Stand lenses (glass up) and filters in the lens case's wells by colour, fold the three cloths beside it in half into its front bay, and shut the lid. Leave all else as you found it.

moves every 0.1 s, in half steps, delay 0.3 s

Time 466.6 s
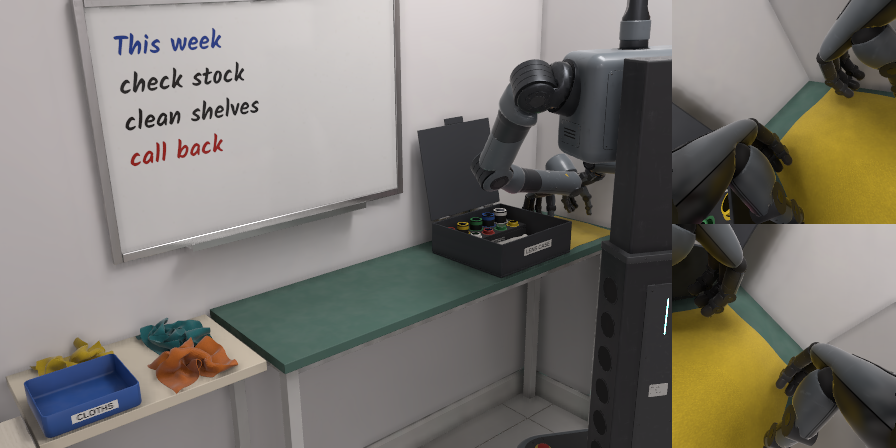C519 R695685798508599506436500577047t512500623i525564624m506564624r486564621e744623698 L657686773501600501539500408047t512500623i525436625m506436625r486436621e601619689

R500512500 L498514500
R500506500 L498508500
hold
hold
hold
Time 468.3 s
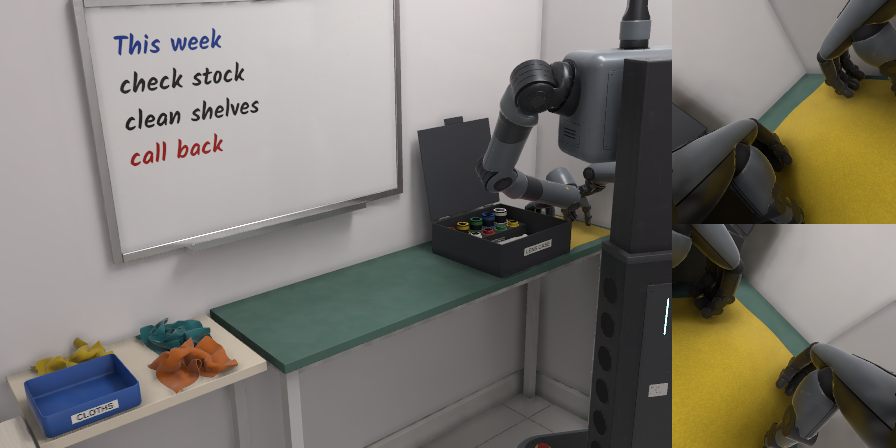C519 R694691798506600506436499577047t512500623i525564624m506564624r486564621e743623698 L657692773500600503539502408047t512500623i525436625m506436625r486436621e603620688

R500504500 L500504500
R500504500 L500504500
R498504500 L500504500
hold
R500502498
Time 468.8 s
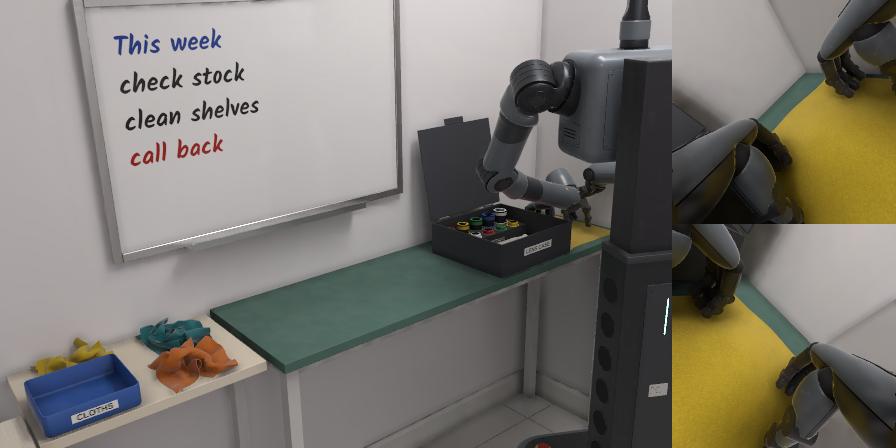C519 R695692798506600506436499577047t512500623i525564624m506564624r486564621e742623698 L657693773500600503539502408047t512500623i525436625m506436625r486436621e604620688

L500504500
hold
hold
R500504500
hold
R500504500502500500500
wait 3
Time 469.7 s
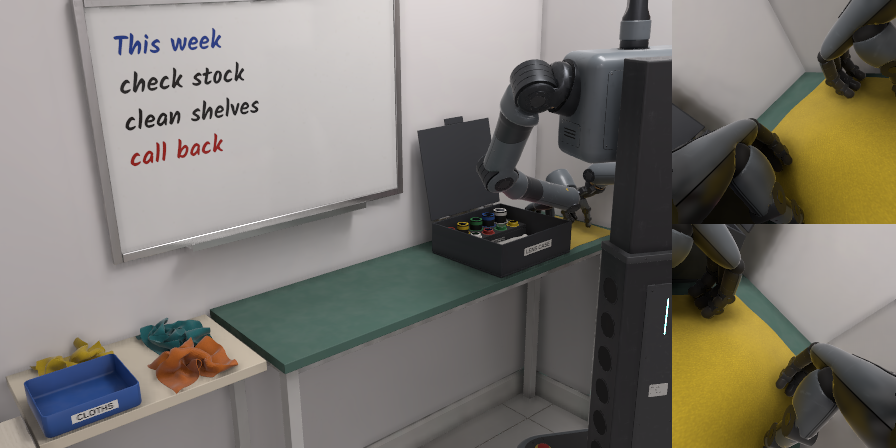C519 R695692798506600507436498577047t512500623i525564624m506564624r486564621e742623698 L657693773500600503539502408048t512500623i525436625m506436624r486436621e604620688

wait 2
Rt503518500
Rt505531500
Rt505529500
Rt505529498
R498506504500500502500t506532494
Rt506531493 Lm500501500
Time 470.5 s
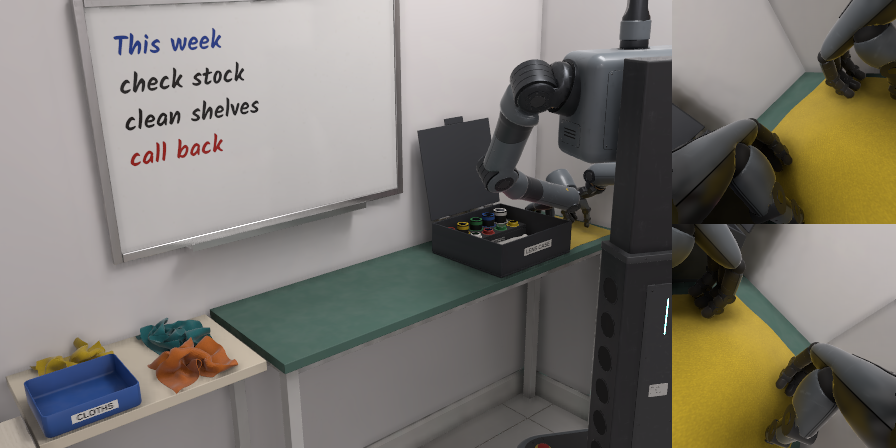C519 R695692798506600507436498577036t513512624i525564624m506564624r486564621e742623698 L657693773500600503539503408047t512500623i525436625m506436625r486436621e604620689

Rt506530491
Rt501501500
Rt498490503
Rt498487504
Rt498489503
